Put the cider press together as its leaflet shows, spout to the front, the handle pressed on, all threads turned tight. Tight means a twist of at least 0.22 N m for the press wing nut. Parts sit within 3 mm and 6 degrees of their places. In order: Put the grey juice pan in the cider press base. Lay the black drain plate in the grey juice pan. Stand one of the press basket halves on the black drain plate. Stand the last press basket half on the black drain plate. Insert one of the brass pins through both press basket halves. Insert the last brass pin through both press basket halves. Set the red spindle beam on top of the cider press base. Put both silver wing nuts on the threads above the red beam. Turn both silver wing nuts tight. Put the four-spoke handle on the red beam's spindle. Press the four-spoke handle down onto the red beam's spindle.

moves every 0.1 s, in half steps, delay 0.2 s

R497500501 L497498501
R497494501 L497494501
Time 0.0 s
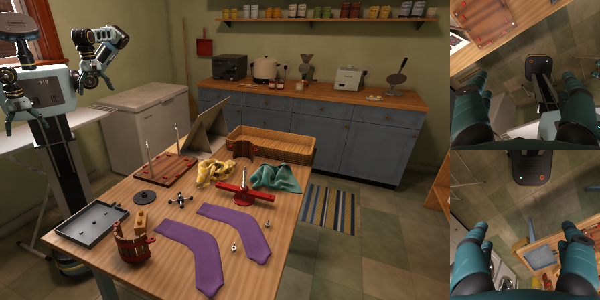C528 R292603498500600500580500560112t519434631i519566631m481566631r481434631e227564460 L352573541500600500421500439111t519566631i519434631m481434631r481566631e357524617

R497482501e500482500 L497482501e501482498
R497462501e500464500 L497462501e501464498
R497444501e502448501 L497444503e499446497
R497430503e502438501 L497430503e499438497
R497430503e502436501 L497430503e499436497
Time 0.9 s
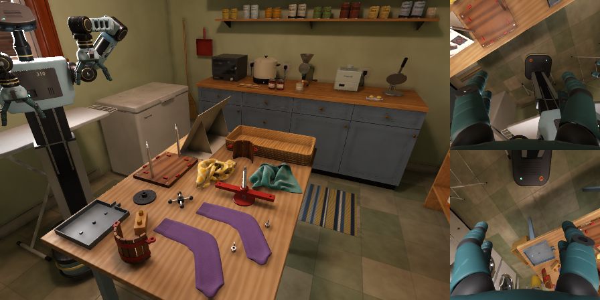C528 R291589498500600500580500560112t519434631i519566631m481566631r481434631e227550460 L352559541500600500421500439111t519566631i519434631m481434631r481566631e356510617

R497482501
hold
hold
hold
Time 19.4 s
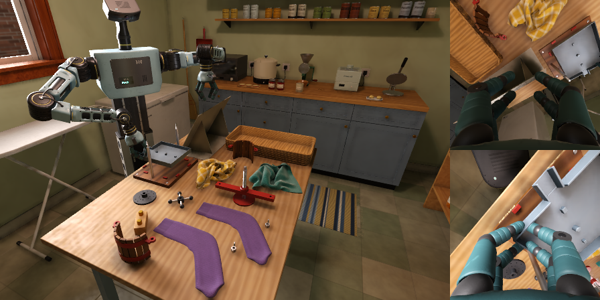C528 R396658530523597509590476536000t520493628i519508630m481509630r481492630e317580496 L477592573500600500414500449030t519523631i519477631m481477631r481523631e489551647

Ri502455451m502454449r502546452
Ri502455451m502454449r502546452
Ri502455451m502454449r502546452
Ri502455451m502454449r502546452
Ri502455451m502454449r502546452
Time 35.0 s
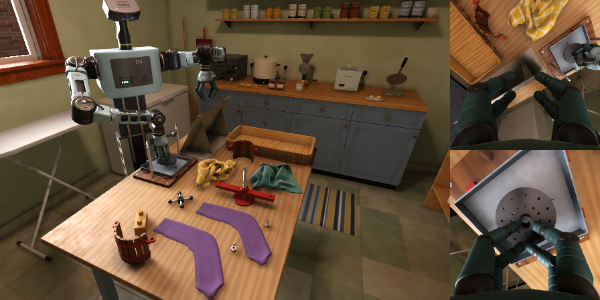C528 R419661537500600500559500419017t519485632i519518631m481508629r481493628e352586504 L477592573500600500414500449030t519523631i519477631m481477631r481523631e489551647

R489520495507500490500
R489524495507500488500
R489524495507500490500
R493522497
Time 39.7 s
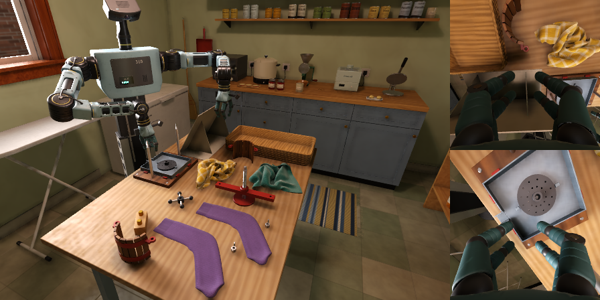C528 R400645536507600504559499419036t519474631i519526631m481526631r481474631e331579495 L502620573499600500460500408030t519523631i519477631m481477631r481523631e489556648

R382426455498500506500t500503500i500497500m500497500r500503500 L596608504500432496500
R395424434t500514495i500479492m500479493r500521493 L585598503501438498500
R405422421498500506500t500497502i500504502m500504502r500496502 L571580502499448497500
R414422410t500496501 L547552502499464497500
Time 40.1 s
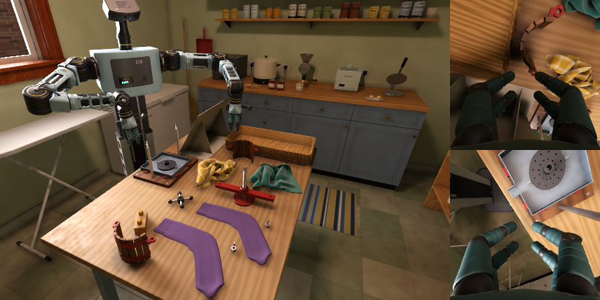C528 R381632528505600503559499419014t519484629i519514628m481514628r481486628e312570494 L519639574499600500498500400030t519523631i519477631m481477631r481523631e491560642

R419422403 L523528501
R421420399498500504500
R423420398498500504500
R423420398498500506500
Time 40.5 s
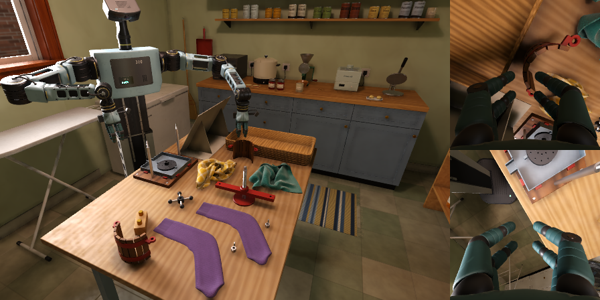C528 R369620514504600502559500419029t519477631i519522631m481522631r481478631e293561499 L523644574499600500510500401030t519523631i519477631m481477631r481523631e491562638

R423422398i500501500
R424422396
R425422399497500503500
R433430411
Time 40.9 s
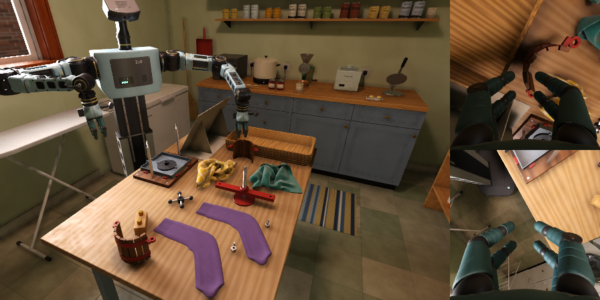C528 R359610500502600501559500419030t519477631i519523631m481522631r481477631e282556507 L523644574500600500510500401030t519523631i519477631m481477631r481523631e491562638

R442440426497500503500
R460460451 L499498502
hold
R489490489
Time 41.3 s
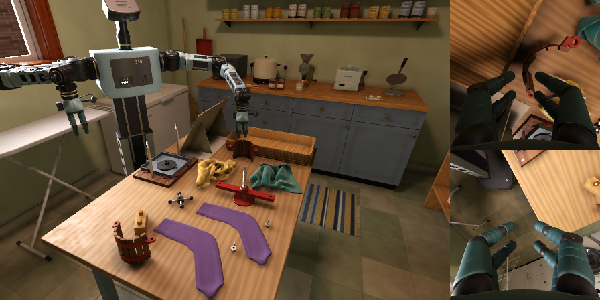C528 R350600487501600500559500420030t519477631i519523631m481522631r481477631e277554511 L523644574500600500510500401030t519523631i519477631m481477631r481523631e491562638

hold
hold
hold
L497514501500498500500
L496530500
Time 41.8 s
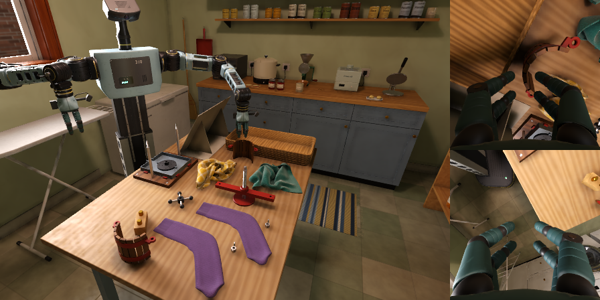C528 R349599486501600500559500419030t519477631i519523631m481522631r481477631e277554512 L523644574500600500510500401030t519523631i519477631m481477631r481523631e491562638

R499500502 L496546498500496500500
L496556498500496500500
L497554501e501512477
L496548500
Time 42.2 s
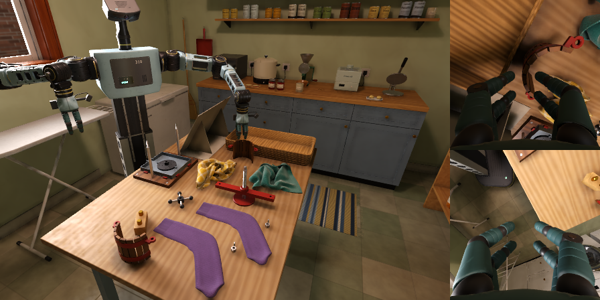C528 R349599486501600500559500419030t519477631i519523631m481522631r481477631e277554511 L523650574500600500512500401030t519523631i519477631m481477631r481523631e492564636

L497538501
L497530501
hold
hold
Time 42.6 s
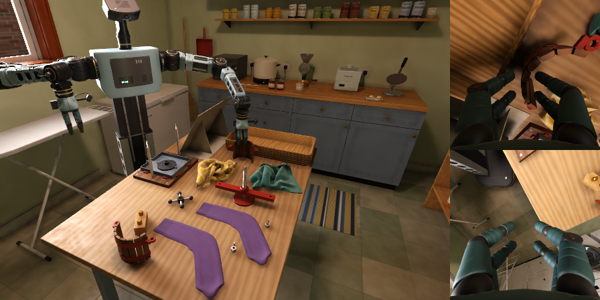C528 R349599486500600500559500419030t519477631i519523631m481522631r481477631e277553512 L523656573500600500513500401030t519523631i519477631m481477631r481523631e492566633

hold
Lt500495500i500506500m500506500r500496501
hold
Lt500495500i500506500m500506500r500496500
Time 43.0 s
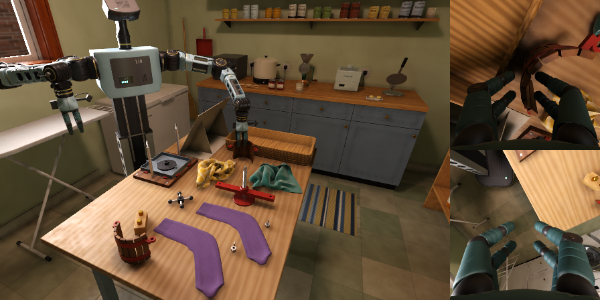C528 R349599486501600500559500419030t519477631i519523631m481522631r481477631e277553512 L523658573500600500513500401028t519522631i519478631m481478631r481523631e492566633

Lt500495500i500506500m500506500r500495500
Lt500495500i500506500m500506500r500494500
Lt500495500i500506500m500506500
Lt500495500i500506500m500506500r500495500
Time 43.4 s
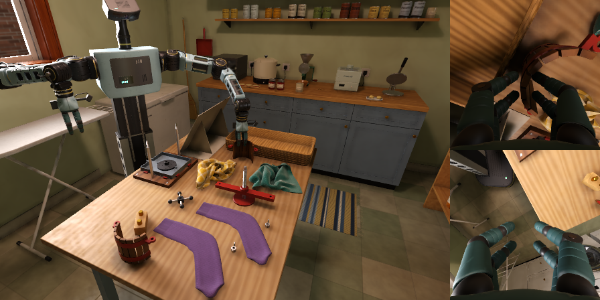C528 R349599486501600500559500419030t519477631i519523631m481522631r481477631e277553512 L523658573500600500513500401016t519516631i519484631m481484631r481518631e492566633

Lt500495500i500506500m500506500r500495500
Lt499500500i500501500m500506500r500495500
L499500502t500498499i500503499m500503499r500498499
Lt500484492i500525486m500524486r500476487
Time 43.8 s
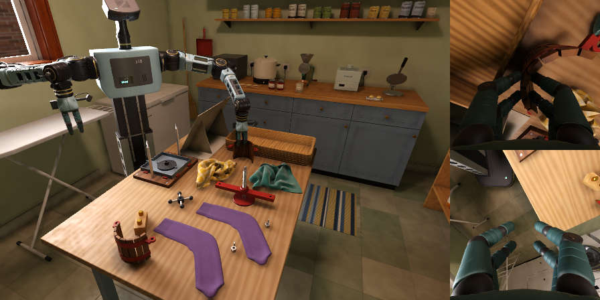C528 R349599486501600500559500419030t519477631i519523631m481522631r481477631e277553512 L523658573500600500513500401007t518512632i519489632m481490632r481513632e492566633

Lt501470481i500542466m500541466r500459468
Lt500463471i500548449m500548449r500452451
Lt500465473i500547451m500547451r500453453
hold
Lt501466474m500546451
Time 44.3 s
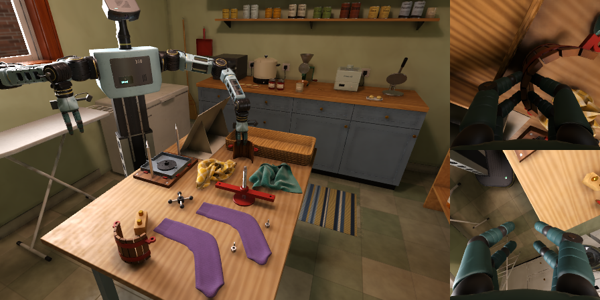C528 R349599486501600500559500419030t519477631i519523631m481522631r481477631e277553512 L523658574500600500513500401001t518509630i519492631m481492631r481511630e492566633

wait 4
L497496501
hold
hold
L497480501
L497458501
L499422502498504499500
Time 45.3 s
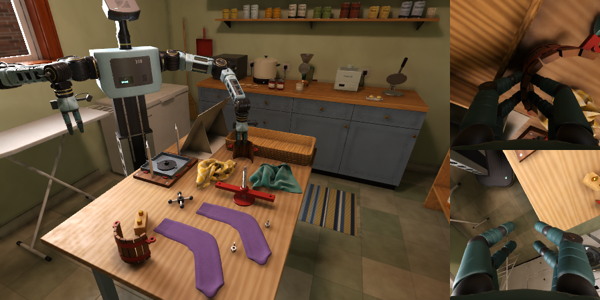C528 R349599486500600500559500419030t519477631i519523631m481522631r481477631e277553512 L523658573500600500513500401001t518509630i519492631m481492631r481510630e492566633

L496392500500510500500
L482372492500520500500
L461370484500528500500
L431390469500534500500
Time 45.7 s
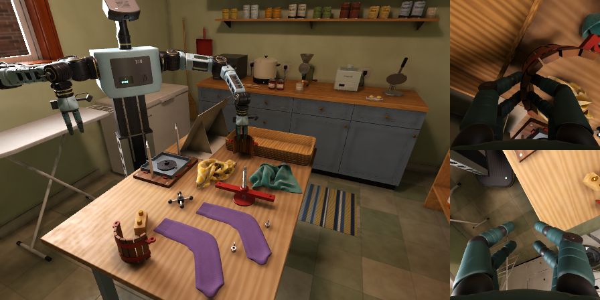C528 R349599486500600500559500419030t519477631i519523631m481522631r481477631e277553512 L522642573500600500507500400001t518509630i519492631m481492631r481510630e492562638

L402418454500538500500
L381442443500542500500
L370458439500544500500
L366464437500544500500e509492458
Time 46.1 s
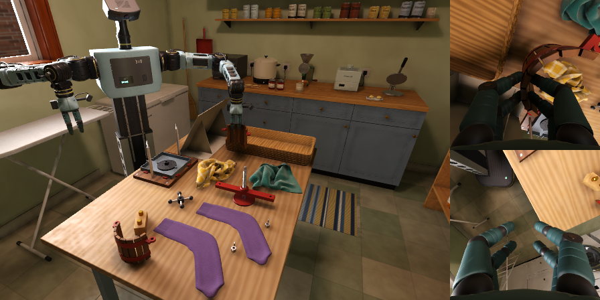C528 R349599486500600500559500419030t519477631i519523631m481522631r481477631e277553511 L508629566500600500487500401001t518509630i519492631m481492631r481510630e491559640

L363466438500544500500
L363466438500542500500
L363466438499542502500
L363468438499542502500
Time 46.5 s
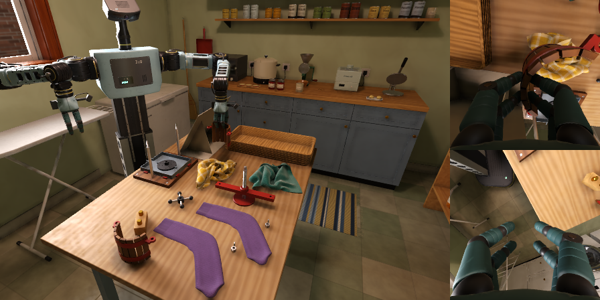C528 R349599486501600500559500419030t519477631i519523631m481522631r481477631e277554511 L488624556501600500465501406001t518509630i519492631m481492631r481510630e493558633

L363468438499544502500
L363474438499544502500
L363480438499544502500
L363490438499542502500t502466475m499546450e480500387
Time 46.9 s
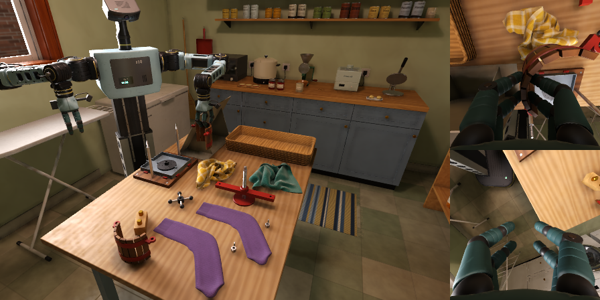C528 R349599486500600500559500419030t519477631i519523631m481522631r481477631e277554511 L468620546500600500445501416001t518509630i519492631m481492631r481510630e493558620

L363498438499542502500e471502384
L363508438500542500500e459504376
L367516440500542500500
L380518445499538502500
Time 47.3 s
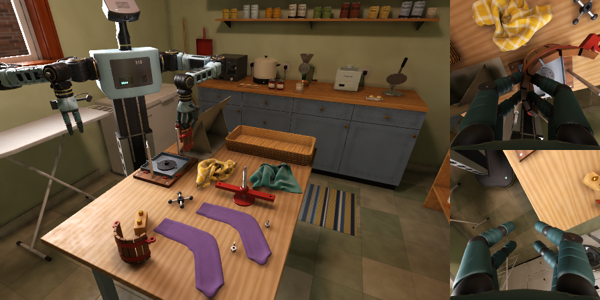C528 R349599486500600500559500419030t519477631i519523631m481522631r481477631e277554511 L450620537500600501430501429001t519509630i519491631m481492631r481511630e489558602

L399516455497532501500
L434510472
L464506487
hold
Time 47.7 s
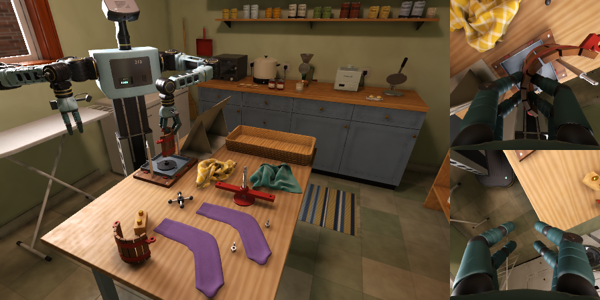C528 R349599486501600500559500419030t519477631i519523631m481522631r481477631e277554512 L433622529501600501418501443001t519509630i519491631m481492631r481511630e482560587

L497500501499502502500
hold
hold
hold
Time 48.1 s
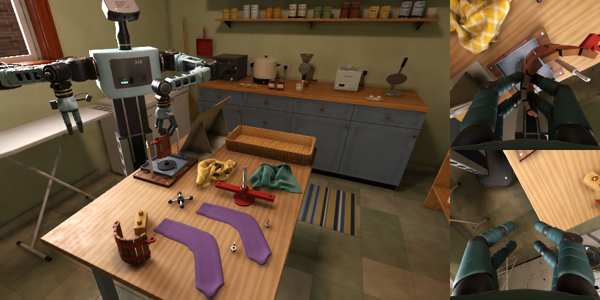C528 R349599486501600500559500419030t519477631i519523631m481522631r481477631e277554511 L431623529500600501417500444001t519509630i519491631m481492631r481511630e481560586

hold
B500497504
B499493512
B499487523
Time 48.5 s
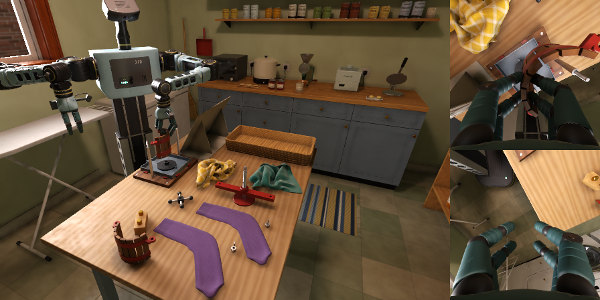C528 R349599486501600500559500420030t519477631i519523631m481522631r481477631e277554511 L431623529500600501417500444001t519509630i519491631m481492631r481511630e481560586

B499481532
B499475540
B499471548
B499466556
